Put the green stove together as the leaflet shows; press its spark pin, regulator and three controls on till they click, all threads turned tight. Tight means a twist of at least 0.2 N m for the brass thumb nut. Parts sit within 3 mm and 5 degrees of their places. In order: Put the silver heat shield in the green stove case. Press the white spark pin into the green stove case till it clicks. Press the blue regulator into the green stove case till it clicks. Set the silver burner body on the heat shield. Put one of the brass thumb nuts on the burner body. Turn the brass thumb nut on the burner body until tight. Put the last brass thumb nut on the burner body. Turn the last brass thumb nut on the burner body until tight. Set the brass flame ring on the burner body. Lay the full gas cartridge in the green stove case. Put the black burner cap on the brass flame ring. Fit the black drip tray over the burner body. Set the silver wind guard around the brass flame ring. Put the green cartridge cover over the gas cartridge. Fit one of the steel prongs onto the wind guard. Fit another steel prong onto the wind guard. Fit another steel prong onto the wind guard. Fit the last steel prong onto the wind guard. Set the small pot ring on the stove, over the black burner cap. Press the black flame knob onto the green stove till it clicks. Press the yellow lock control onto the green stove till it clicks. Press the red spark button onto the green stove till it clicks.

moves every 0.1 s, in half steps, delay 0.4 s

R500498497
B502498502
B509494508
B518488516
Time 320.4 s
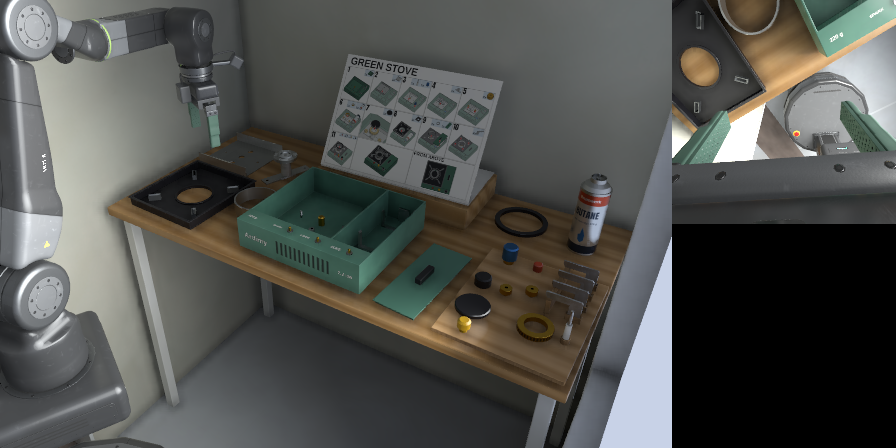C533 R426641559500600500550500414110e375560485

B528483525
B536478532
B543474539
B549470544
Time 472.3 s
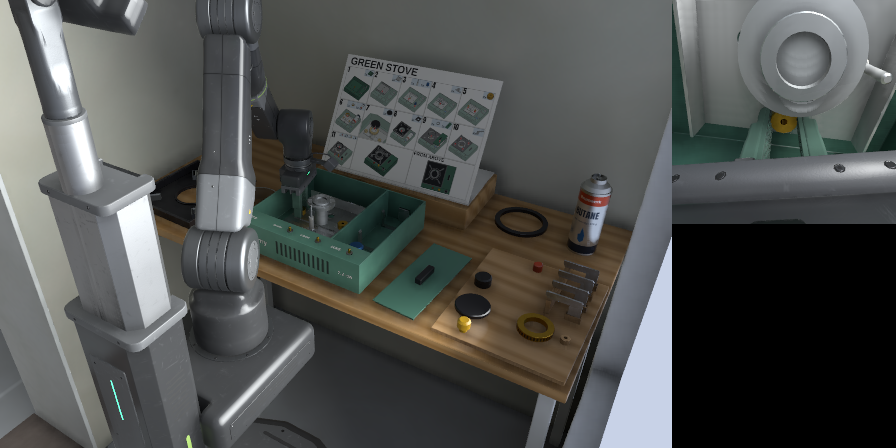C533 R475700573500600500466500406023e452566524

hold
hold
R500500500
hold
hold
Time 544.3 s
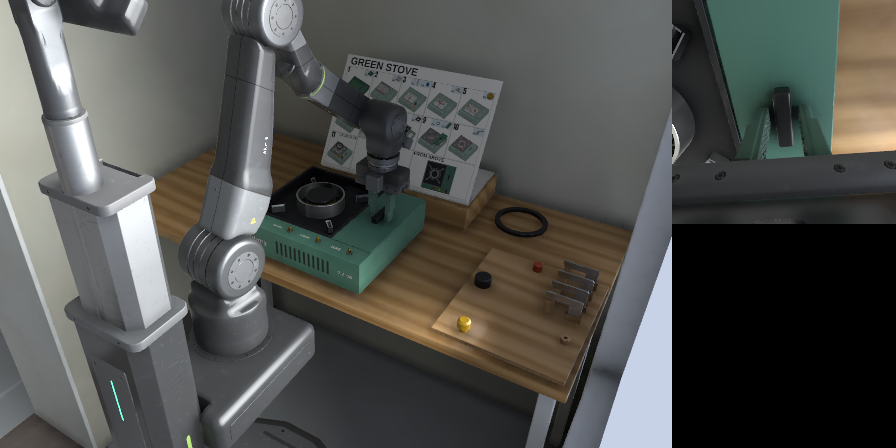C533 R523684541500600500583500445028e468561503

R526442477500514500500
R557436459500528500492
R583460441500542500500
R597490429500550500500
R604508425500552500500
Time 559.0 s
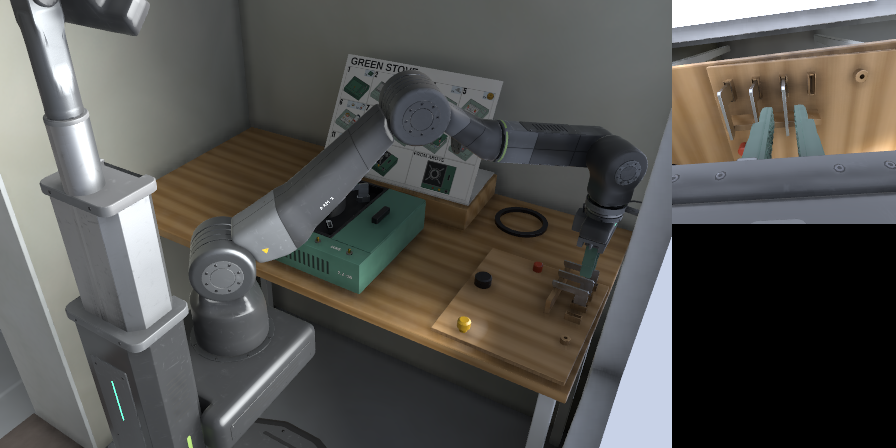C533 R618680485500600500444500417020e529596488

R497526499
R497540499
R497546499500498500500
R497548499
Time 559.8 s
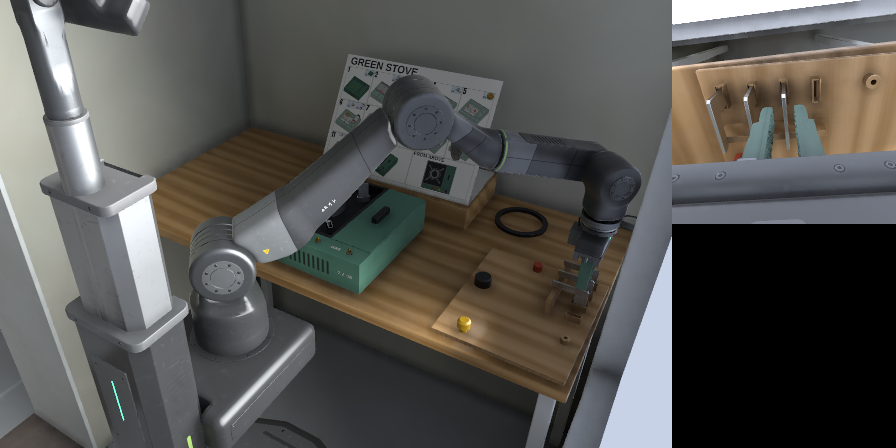C533 R618691485500600500445500417020e531599488

R497504499
hold
R497498499500500500480
hold
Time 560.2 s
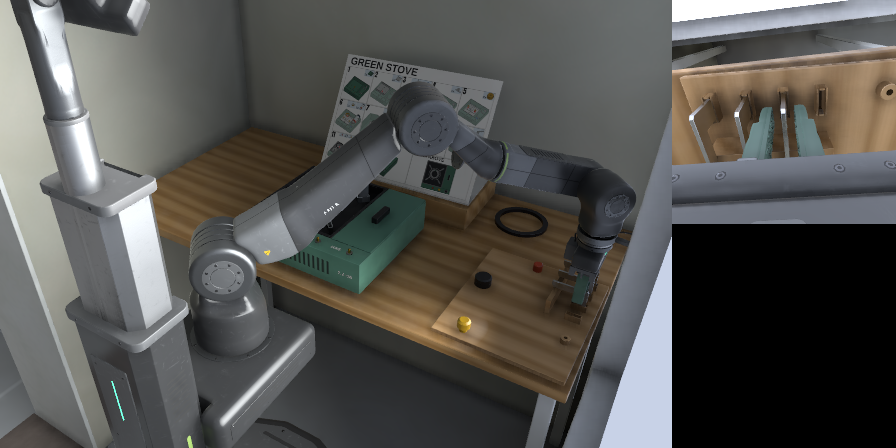C533 R618697485500600500445500417020e533601489

hold
hold
hold
hold
hold
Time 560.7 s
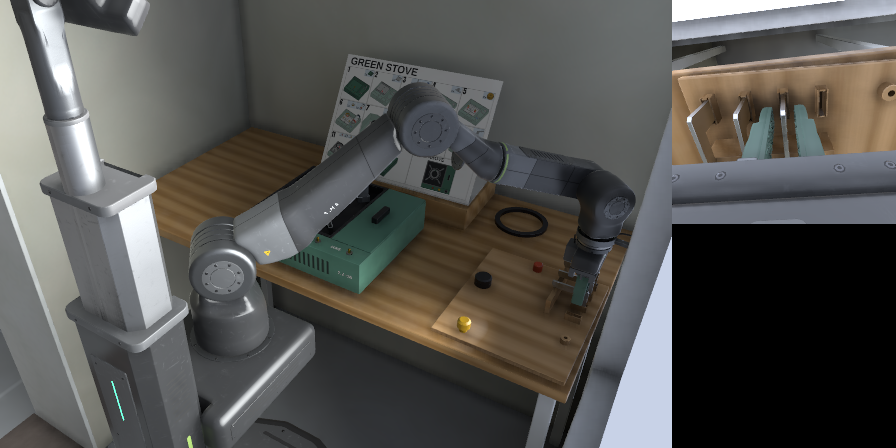C533 R618697485500600500445500417003e533601489

hold
R497478499
R492452503500502500500
R473422510500506500500
R447406521500508500500
R416416536500514500500
R394442545500518500500
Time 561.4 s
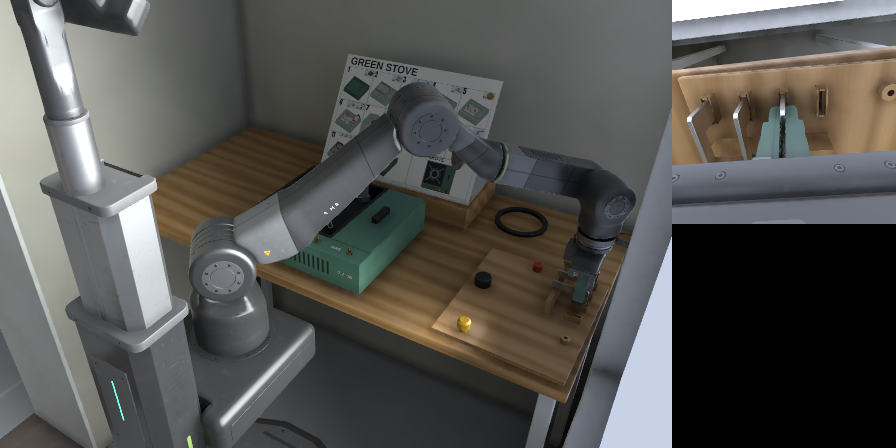C533 R618695485500600500445500417003e532599488

R381466551500520500500
R377480552500522500500
R375488553501522502500
R375490553501522502500
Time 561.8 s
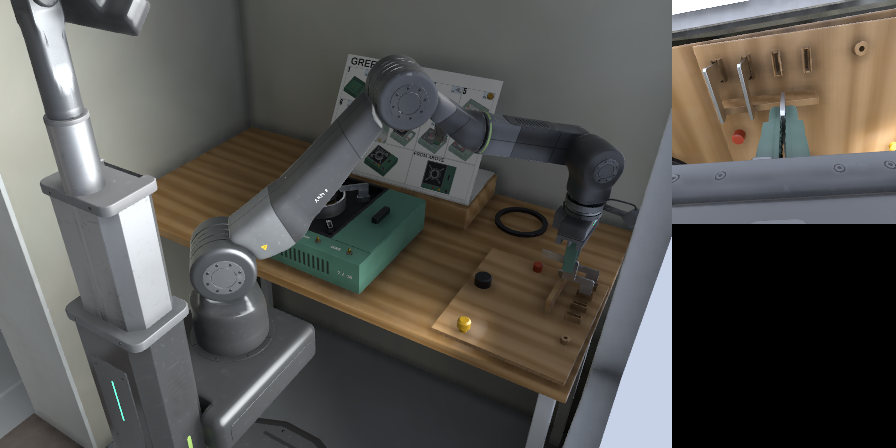C533 R605678491500600500438500422003e516582490

R375492553501522502500
R375492553500522500500
R375492553500522500500
R375492553501522502500
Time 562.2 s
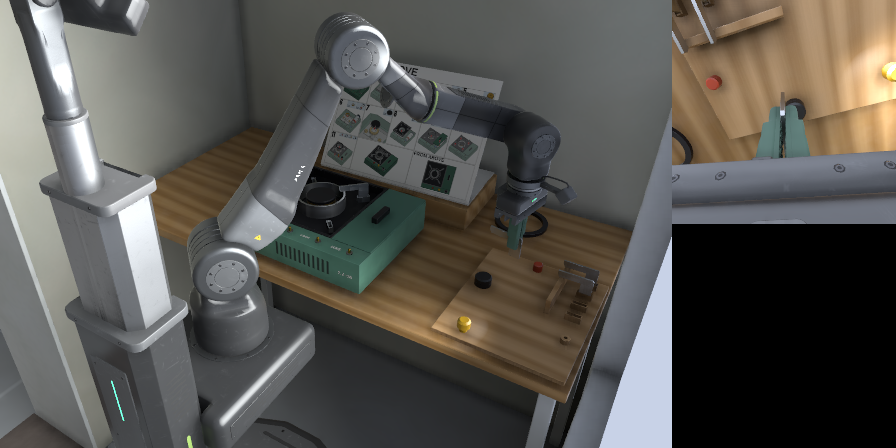C533 R579674502500600500426500432003e496569493

R375492553501522502500
R376492554501522502500
R376492554501522502500
R378492553501522502500
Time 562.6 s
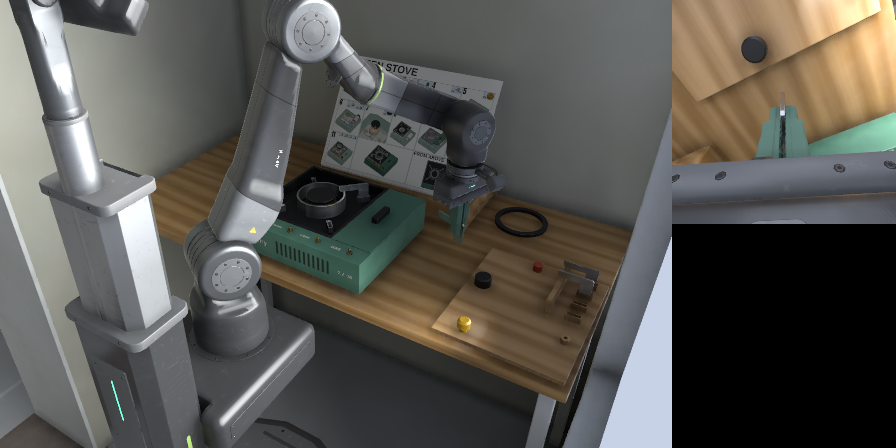C533 R553673514501600500416500445003e477561493

R378494553501522502500
R376498554501520502500
R379508552501520502500
R389518549501520502500
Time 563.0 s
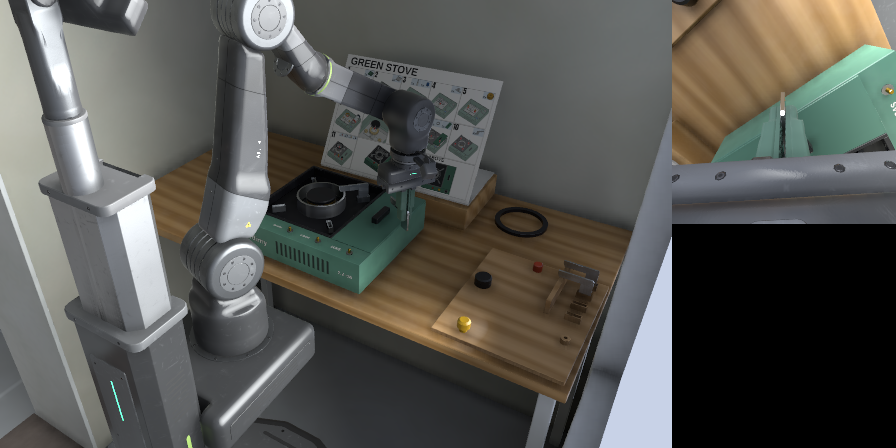C533 R527672525500600500408500460003e460556489

R425528535501514502500
R462532519
R488522507499502503500
R497508502
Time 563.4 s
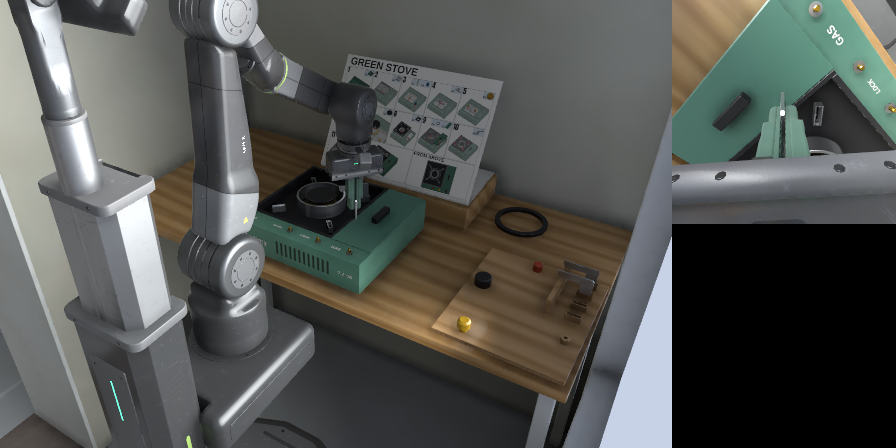C533 R501673536501600500403501474003e450555485

hold
hold
hold
hold
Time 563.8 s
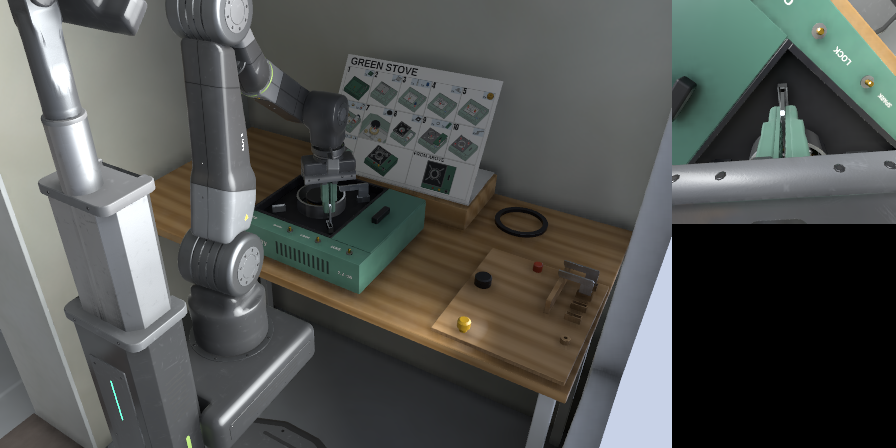C533 R493678539499600500402499479003e451555488

R503500501
hold
hold
R499500498
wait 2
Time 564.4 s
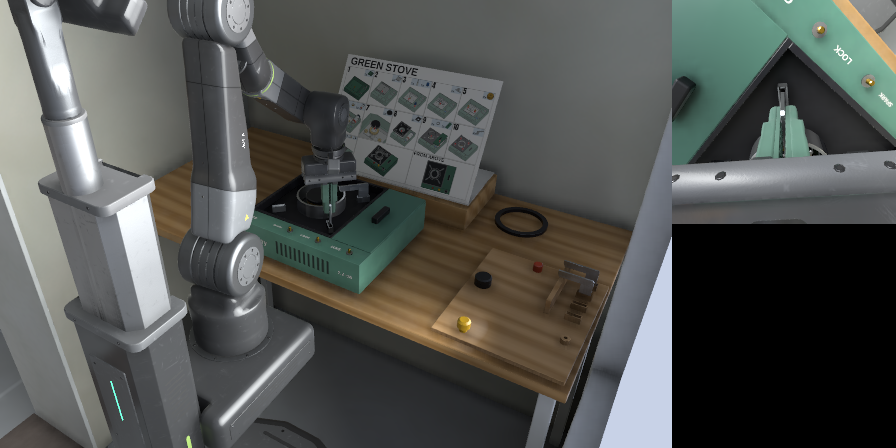C533 R494678540499600500402499479003e451555488

R500504500502500499500
R502508499
R502510499
R500510500
R499510498
R499510498
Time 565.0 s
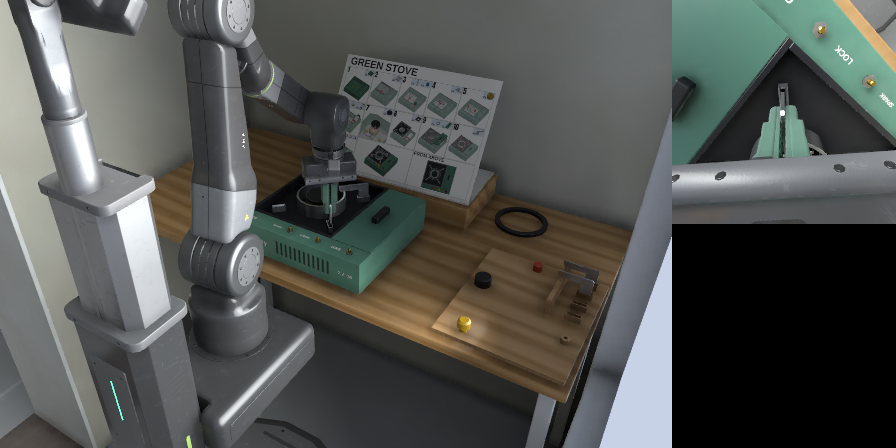C533 R493679539500600500402500479003e451555489

R500510500
R501512497499500498500
R501512497
R501510497
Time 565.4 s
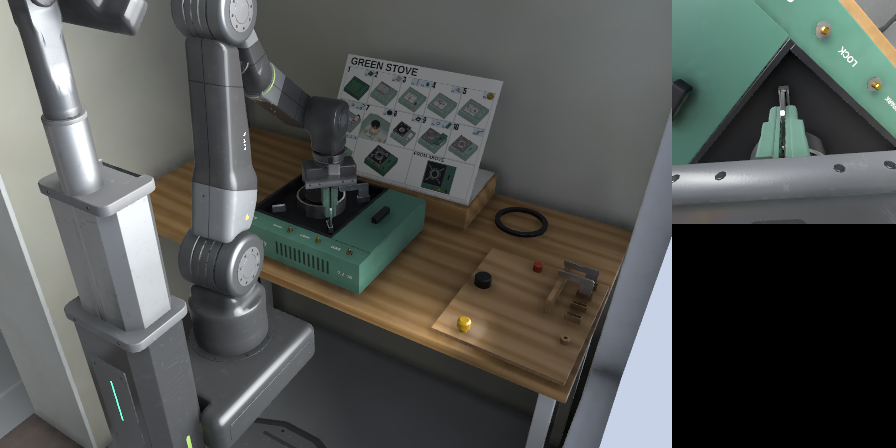C533 R493681539500600500402500479003e452556490

R501506497
hold
hold
R500500500500500500500
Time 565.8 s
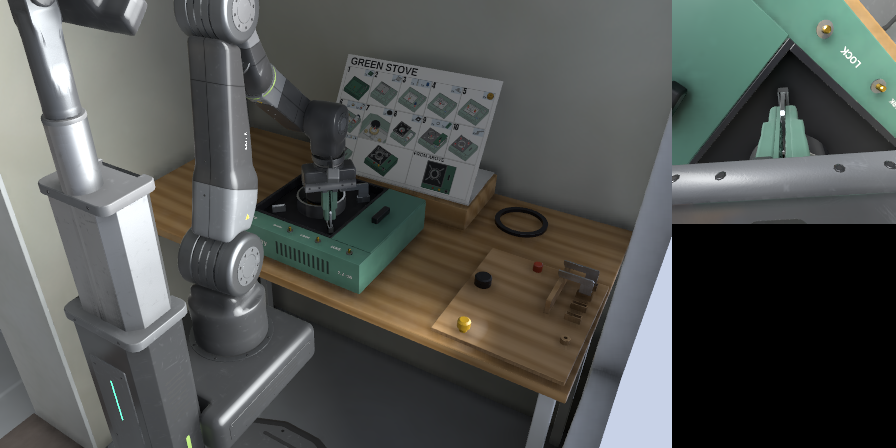C533 R493683540500600501402500479003e453556492

hold
hold
hold
R502500499500500500510
R502500499500500500505
R500500500500500500513
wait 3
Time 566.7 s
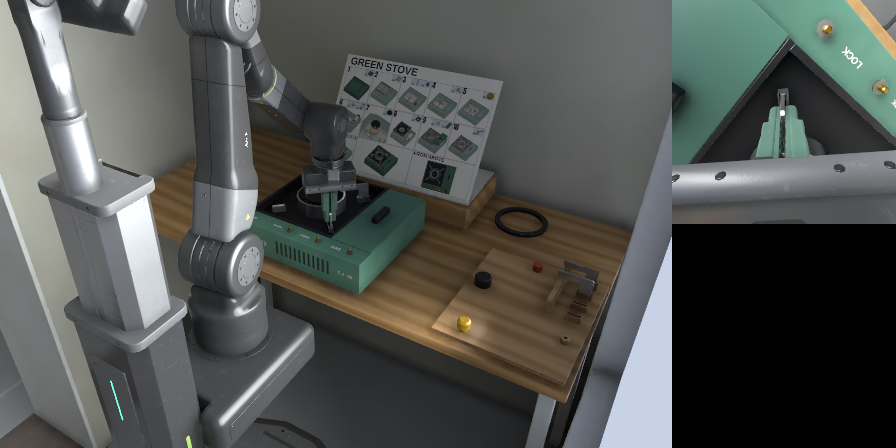C533 R493683540500600500402500479009e453556492

hold
hold
hold
R501482497
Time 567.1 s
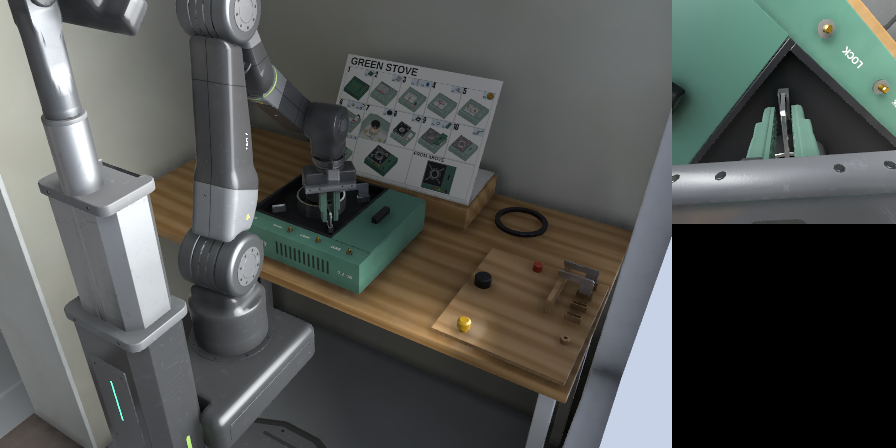C533 R493683540500600500402500479016e453556492

R502462496
R510432494500498500500
R526416488500496500500
R563440477500490500500
R597480467500484500504
R615506461499480498500
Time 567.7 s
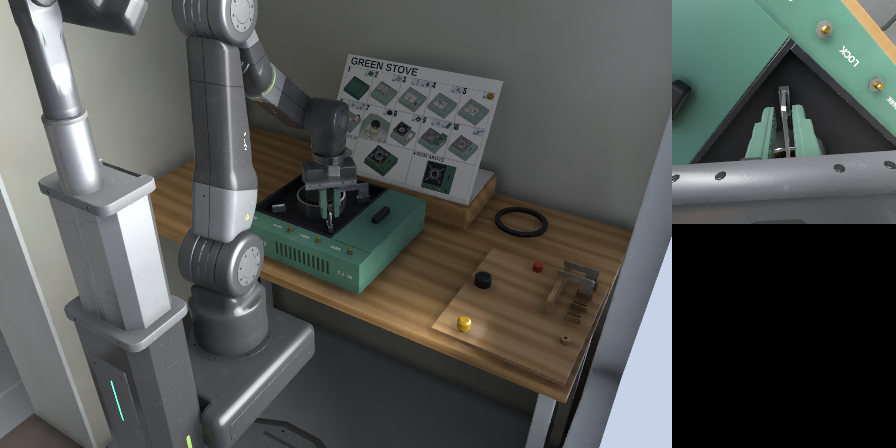C533 R494678539500600500402500479016e450555486

R618512459499480498500
R619514456499480498500
R619514456499480498500
R617514457499480498500
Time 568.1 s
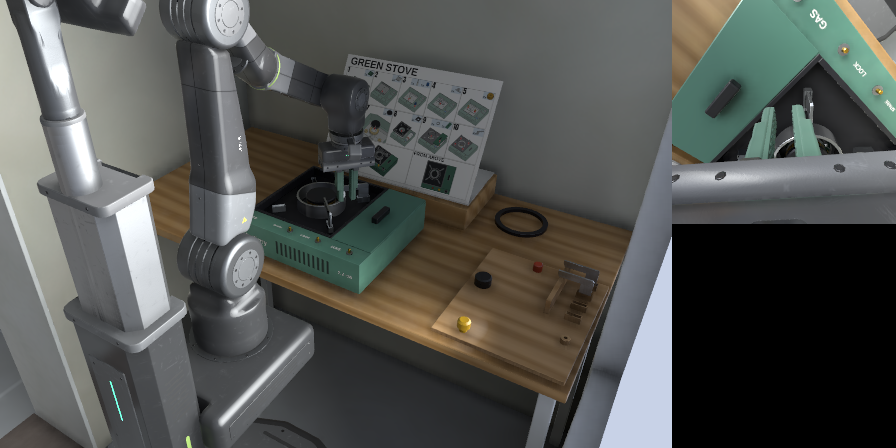C533 R509668534500600501404500471016e454555486

R617514457499480498500
R618514459499480498500
R618514459499480498500
R617514457500478500500
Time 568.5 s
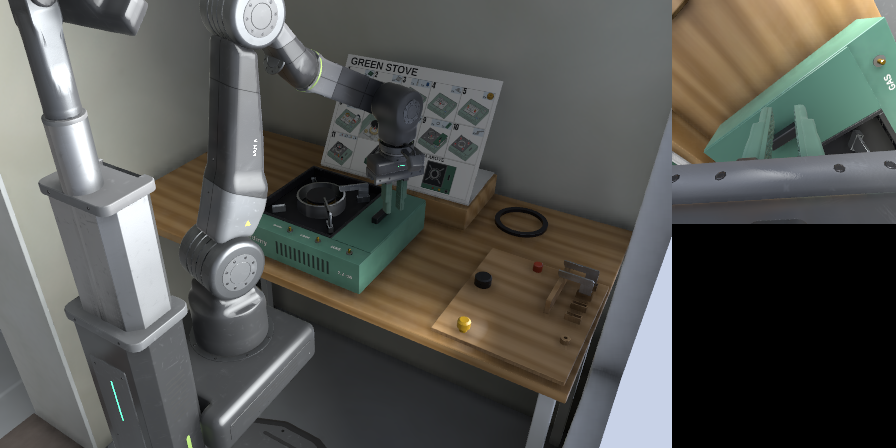C533 R534671525500600501410500457020e468558493

R617512457500478500500
R615512458499480498500
R614512459499480498500
R614510459499480498500
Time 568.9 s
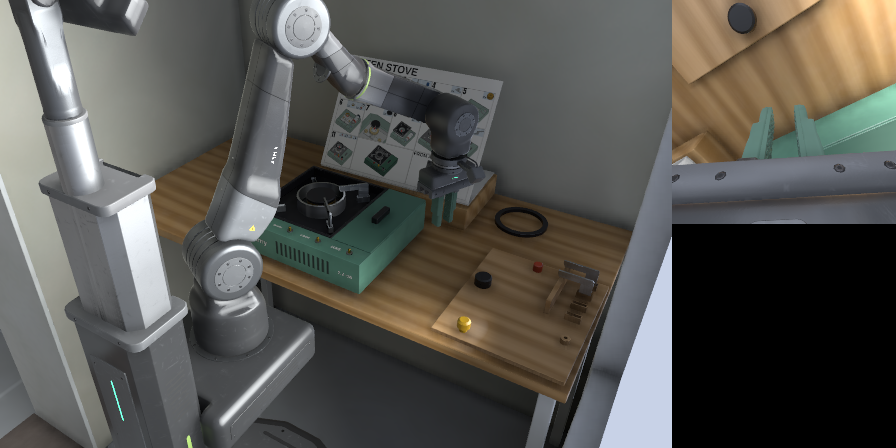C533 R559673516500600500417500444020e487565496

R614510459501480497500
R614510459501480497500
R613510458499482498500
R609510460499482498500
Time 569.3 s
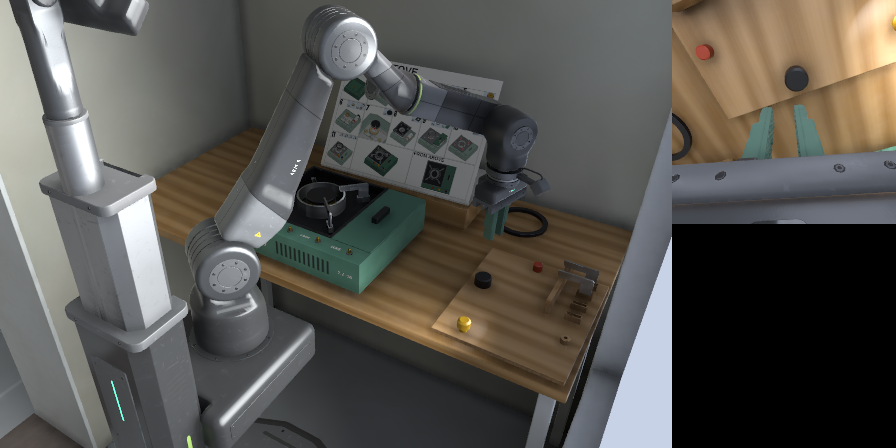C533 R584676508499600500427500432020e506575496

R601510462502482499500
R576506471502486499500
R549504481499492498500
R521498492499496498500
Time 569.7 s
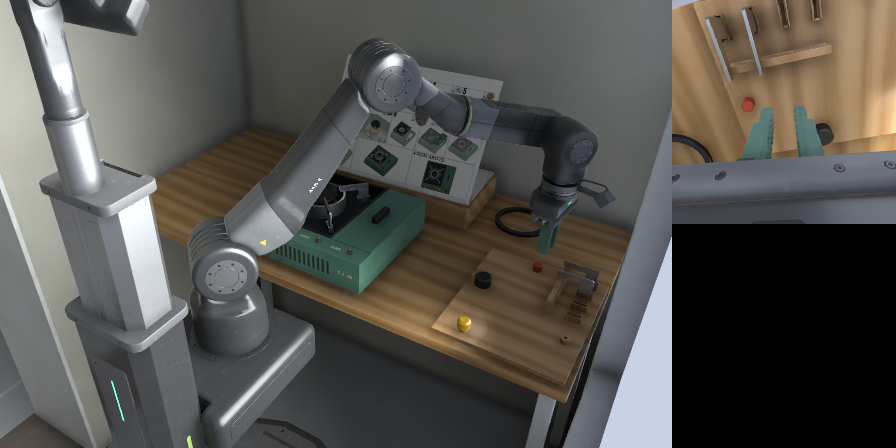C533 R609678499499600500437500422020e524591494

hold
hold
R498498501
hold
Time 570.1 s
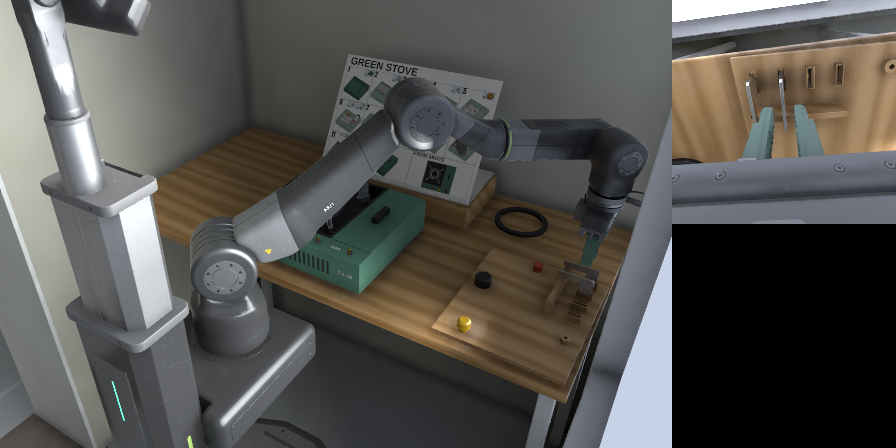C533 R624680493499600500444500417020e533602492

R497500499
R497512499
R498526501
R498538501499500498500
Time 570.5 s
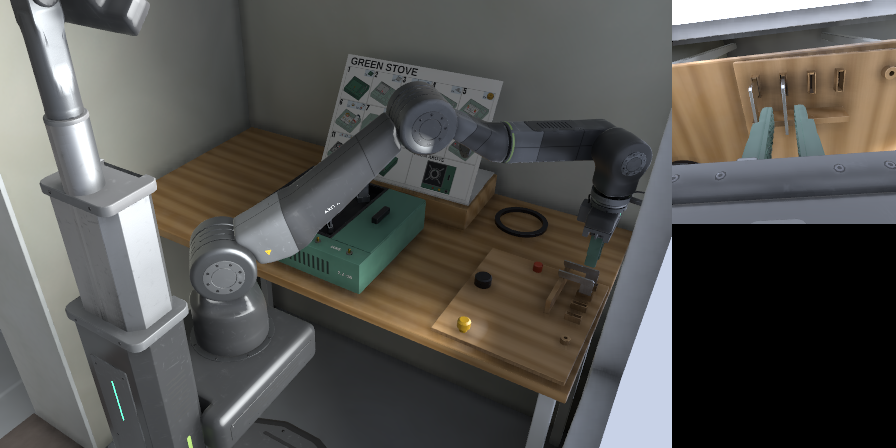C533 R624680493500600500445500417020e533602492

R498544501
R497548499
R497546499
R497538499
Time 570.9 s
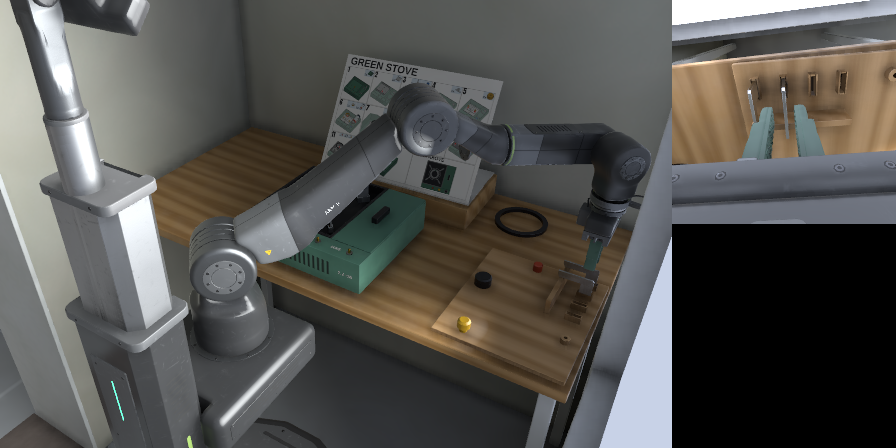C533 R624684494500600500445500417020e534604492

R497528499
R497516499
hold
hold
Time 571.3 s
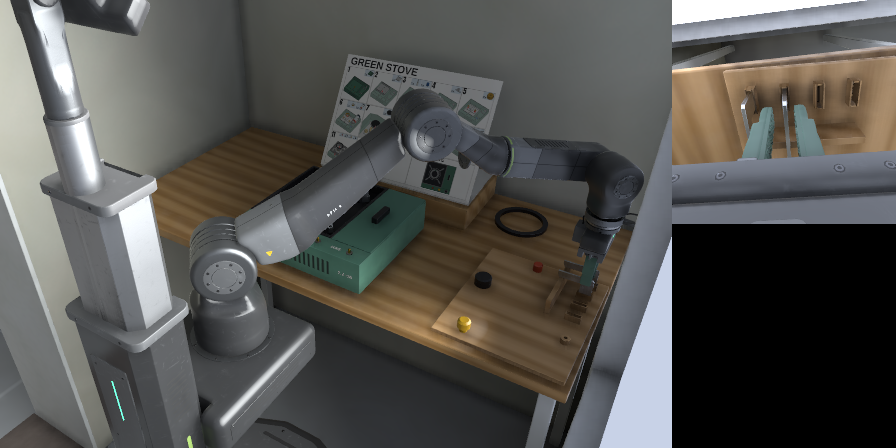C533 R624694494500600500445500417020e536607493

R497496499500500500480
hold
hold
hold
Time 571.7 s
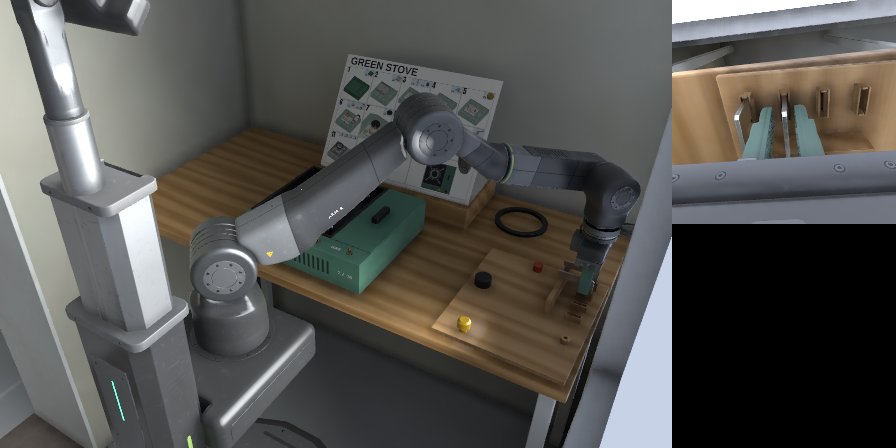C533 R624698494500600500445500417020e536607493

hold
hold
hold
hold
hold
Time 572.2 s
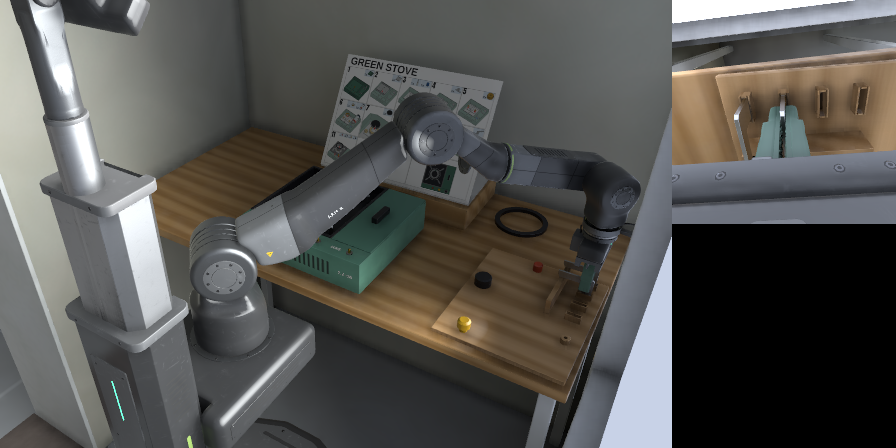C533 R624697494500600500445500417003e536607493

hold
hold
R496498500
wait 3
R497478499
R496452500
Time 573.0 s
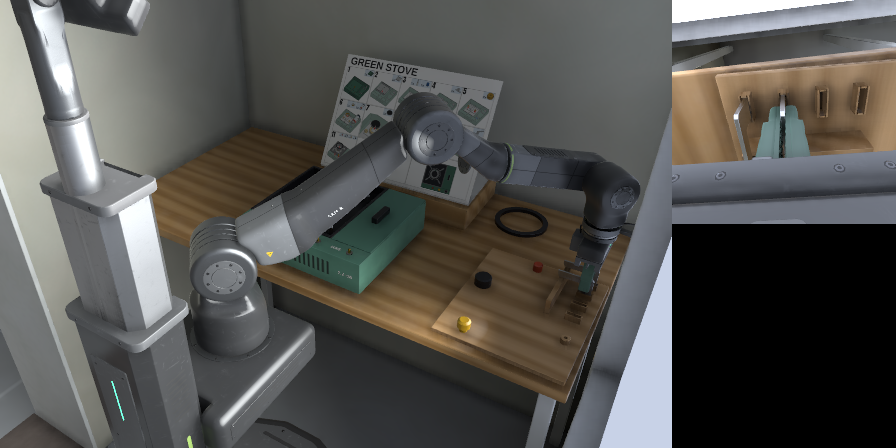C533 R624697494500600500445500417003e536607493

R485416507502494499500
R470394519500486500500
R442396536500474500500
R420418553500462500500
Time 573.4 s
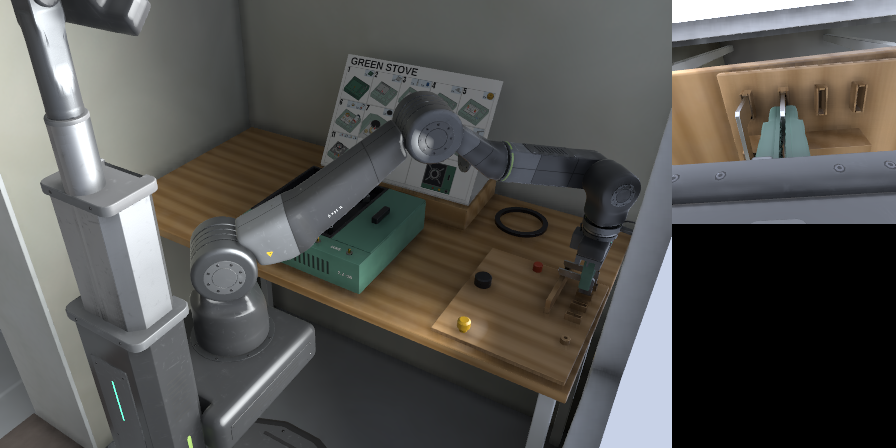C533 R624693494500600500445500417003e535605493

R401444564500454500500
R393466570500450500500
R388484573501448502500
R388492573501446502500
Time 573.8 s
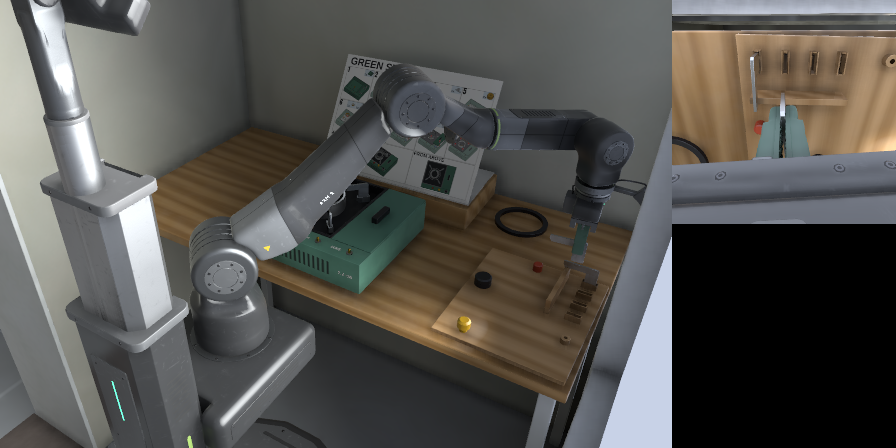C533 R613673501501600500461501408003e523590495

R389494575500446500500
R389492575500448500500
R388494573500448500500
R388494573501448502500
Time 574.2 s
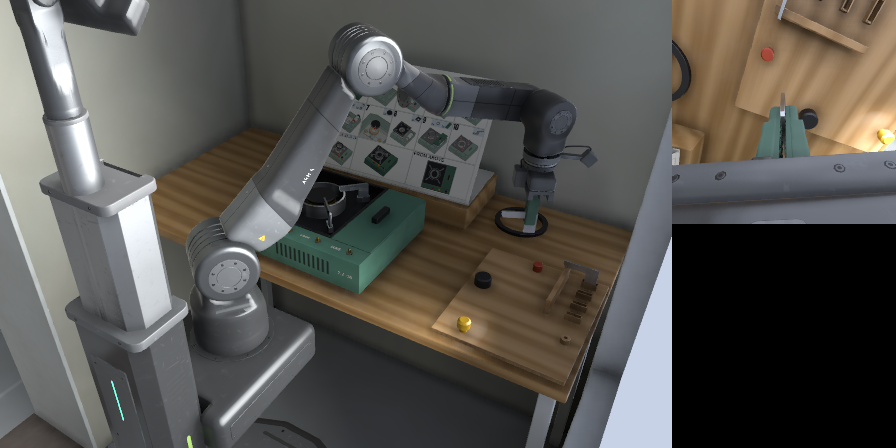C533 R590669516500600500498501400003e505576499

R388494573501446502500
R388494573500446500500
R388494573500448500500
R389494575501448502500
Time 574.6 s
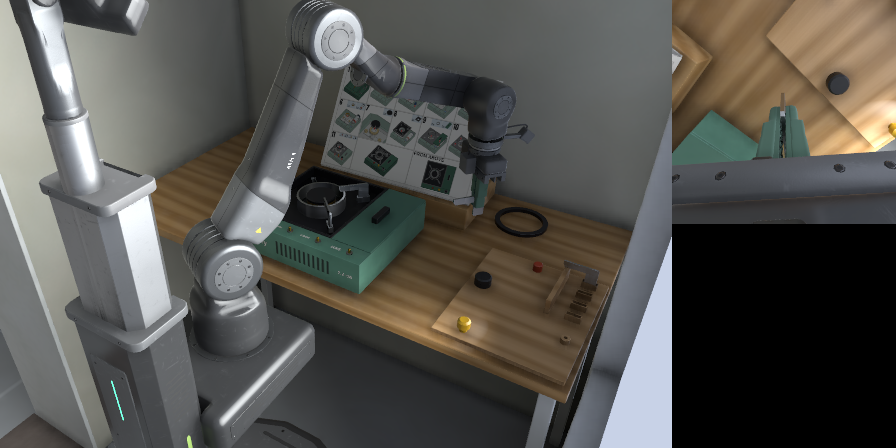C533 R567668532501600500536500407003e489568503

R389494575501448502500
R389494575501446502500
R388494573500446500500
R388494573500448500500
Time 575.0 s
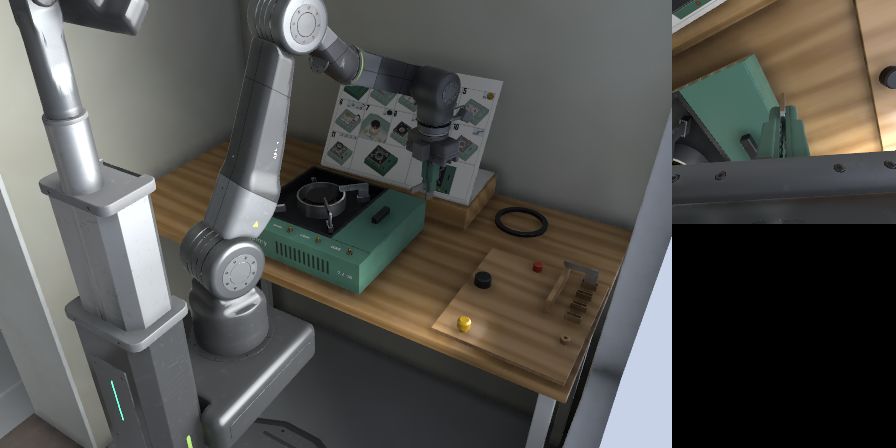C533 R543667548500600500570500428003e475563504

R390494574501448502500
R390496574501448502500
R390500574501446502500
R390508574501448502500
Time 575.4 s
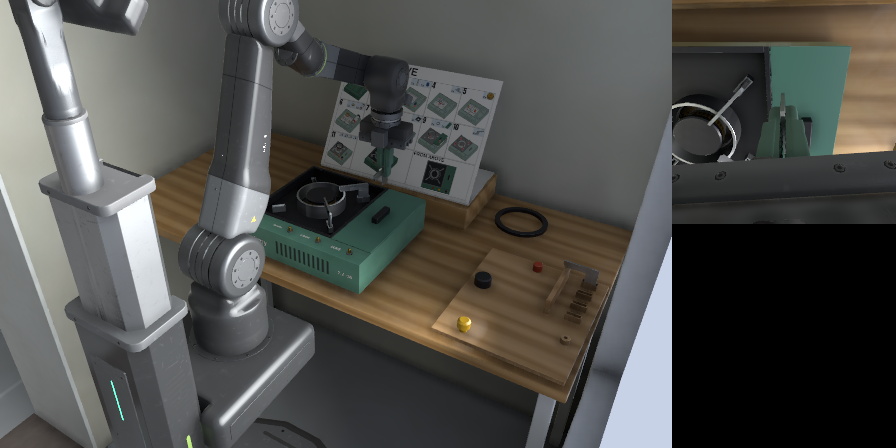C533 R519666564501600500592499461003e464561506

R399528568501452502500
R412546560501458502500
R445552537501474502500
R478546514500490500500
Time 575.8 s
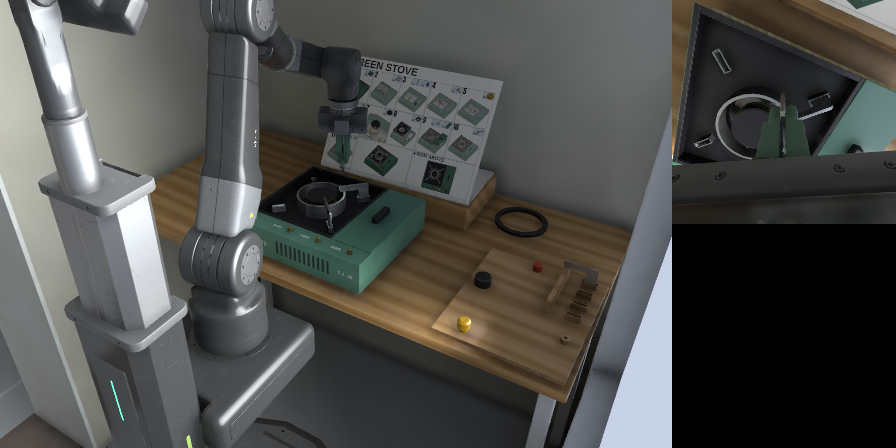C533 R496667580500600500600500499003e456561510

R497528502502498499500
hold
hold
hold
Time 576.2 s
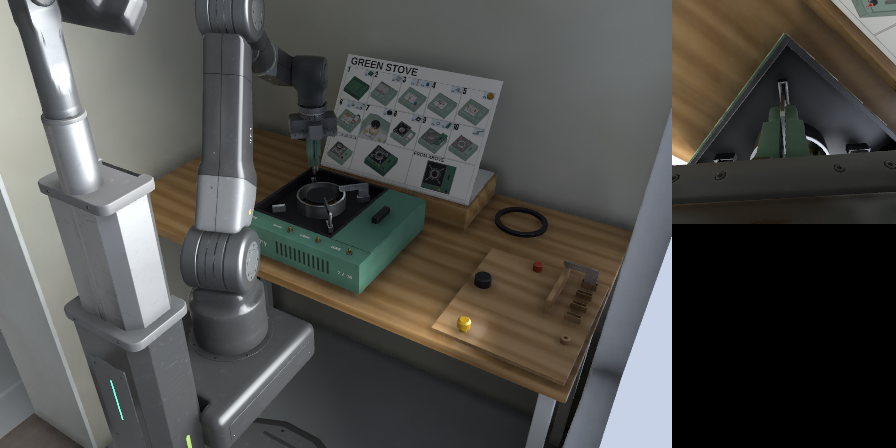C533 R483677588500600500598500520003e454564519

hold
hold
R502498496
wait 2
R501500497
hold
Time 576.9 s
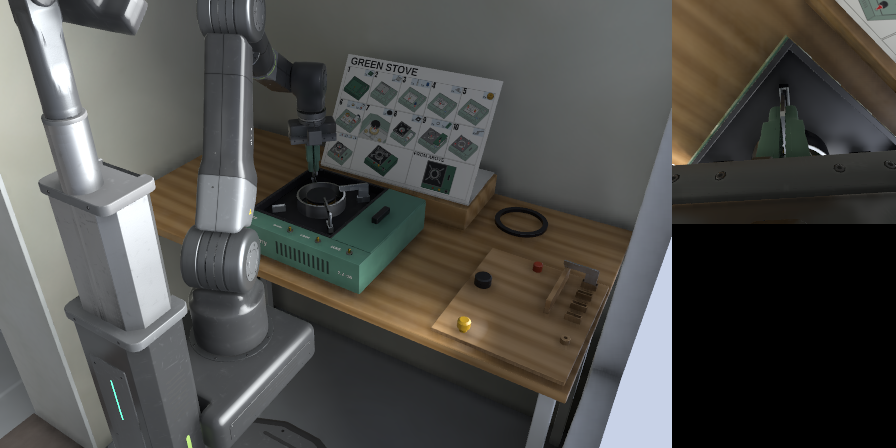C533 R483678589500600501598500520003e454564520

hold
R500502500
R500506500
R500510500
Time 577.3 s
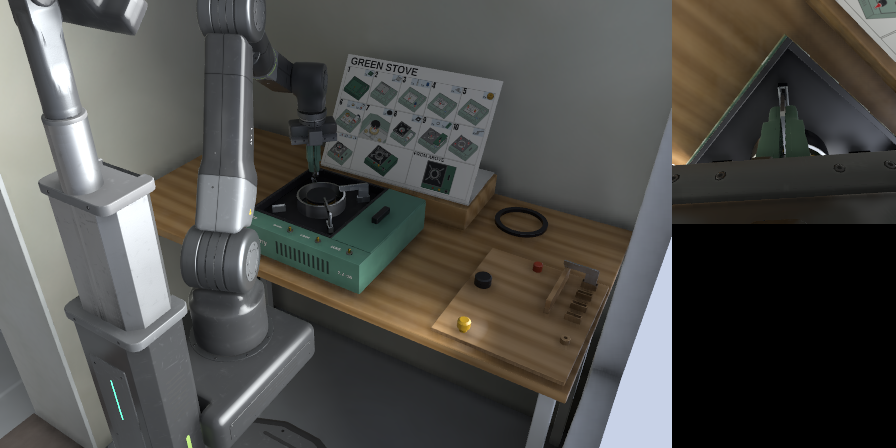C533 R484678588500600501598500520003e454564520

R499510498
R499508498
R501508497
R501508497
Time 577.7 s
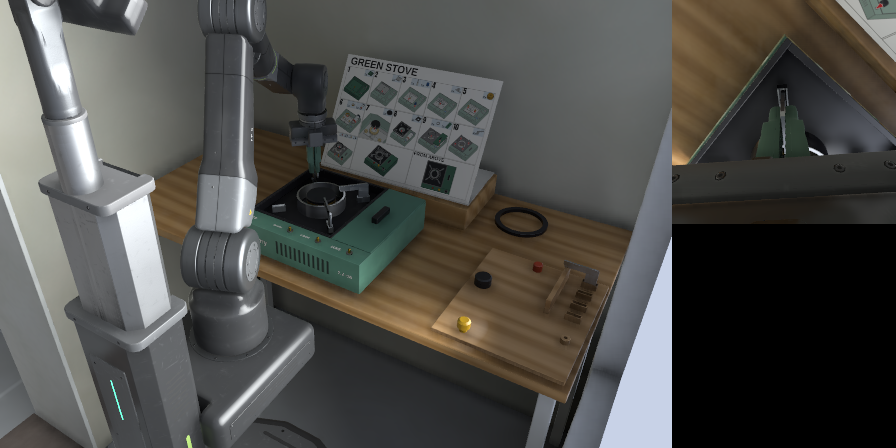C533 R484680589500600500598500520003e454565521

R499510498
R499510498
R499508498
R499504498
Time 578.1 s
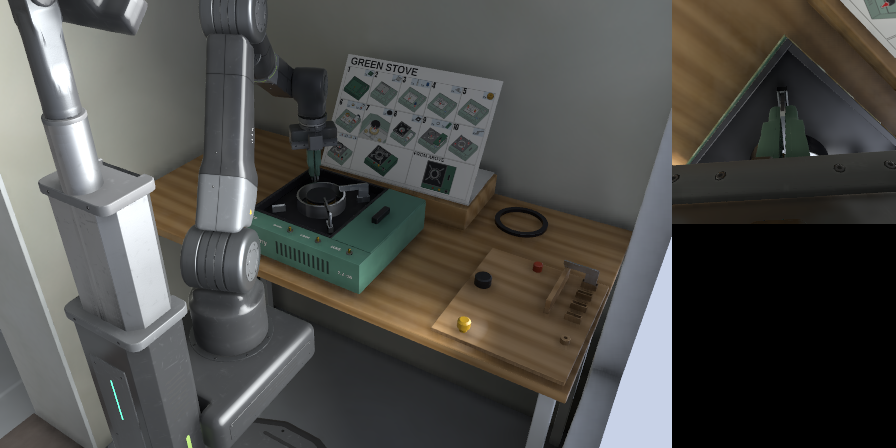C533 R484682589500600500598500520003e454565522

hold
hold
R501502497499500503510
R501502497499500503505
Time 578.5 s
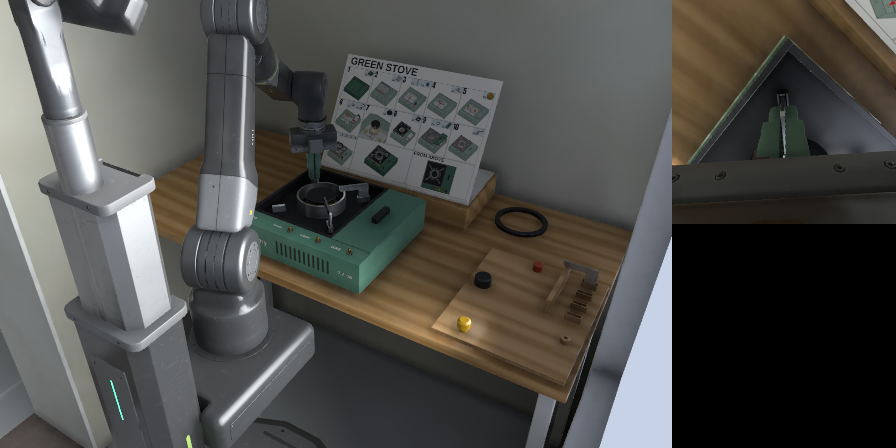C533 R483683589500600500598500520003e454566523

R501502497500500500513
hold
hold
hold
R499498498
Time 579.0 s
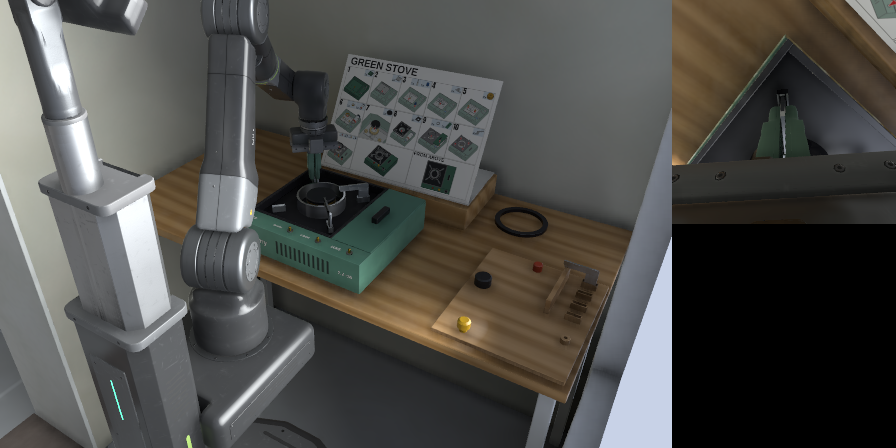C533 R484683589499600500598501520007e454566523

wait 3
R501480497
R502458496
R511428491500504500500
R527412483500512500504
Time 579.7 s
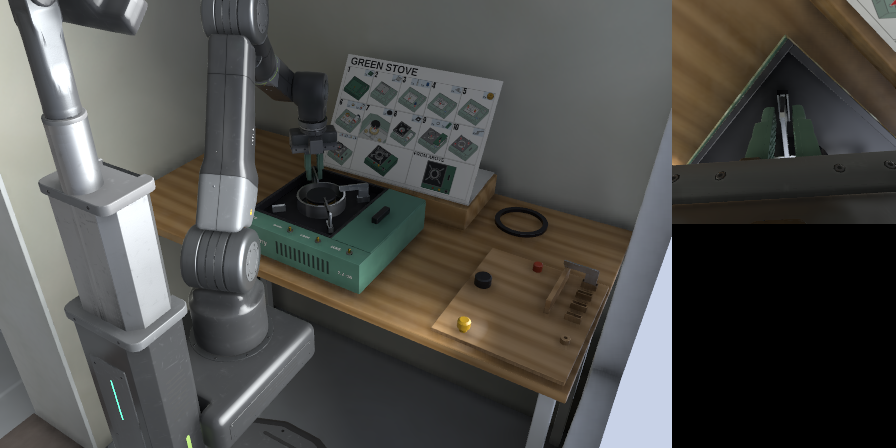C533 R483684589500600500598500520016e454566523

R561438462500528500500
R593480444500544500500
R609504434500550500500
R611508433500552500500
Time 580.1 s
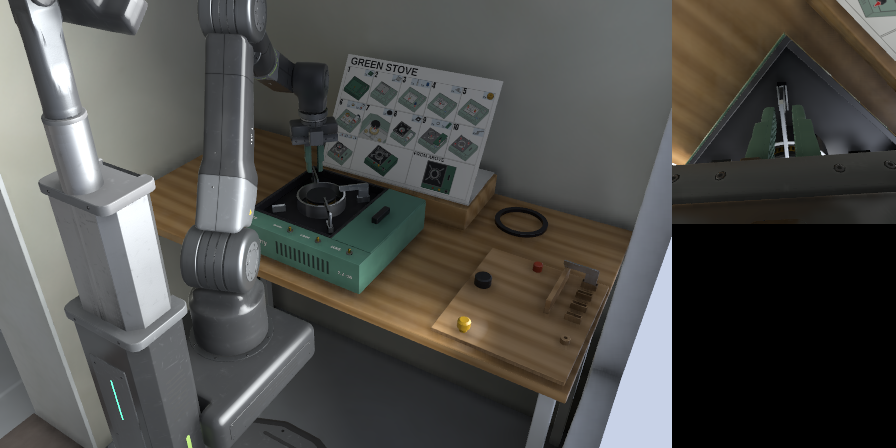C533 R485673588500600500598500518016e454563515

R608510432500552500500
R608510435500550500500
R609510434499550498500
R609508434499552498500
